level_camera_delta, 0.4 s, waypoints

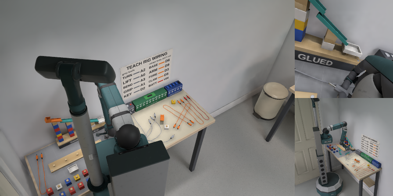R -259 1424 1034, -24 97 -3, -10 0 99, 0, tips 18 35 106, 19 56 108, 7 43 63. Base. Camera 1449, 1 71 70, 100 -1 0

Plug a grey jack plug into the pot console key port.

R490410510500499500500t501510495i501490494m500502499 B500500500
